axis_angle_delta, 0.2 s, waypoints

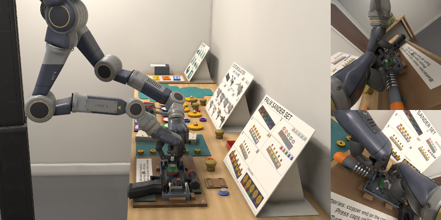R 412 -225 44, 8 -2 -100, 96 -27 8, 1, tips 18 37 105, 20 60 107, 7 45 62, -10 42 56, -22 42 51. L 436 -170 46, -10 -38 -92, 25 88 -39, 0, tips 21 -44 80, 17 -48 124, 6 -44 74, -10 -40 66, -22 -39 59. Base. Camera -38 -1517 614, 30 91 -27, 95 -31 1

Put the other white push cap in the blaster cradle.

right position: -0.7 0.7 1.5; rotation: 0.47 0.86 0.21 0.2; gripper: 0.0; thumb: 0.2 0.4 -0.2; index: -0.1 -0.5 -0.3; middle: 0.0 0.0 0.0; ring: 0.0 0.2 0.0; little: 0.0 0.0 0.0
left position: -0.2 0.2 -1.5; rotation: 0.99 -0.07 0.12 1.3; thumb: 0.0 0.0 0.1; index: 0.1 0.5 -0.2; middle: 0.0 0.0 0.0; ring: 0.0 0.0 0.0; little: 0.0 0.0 0.0
base: 0.0 0.0 0.0
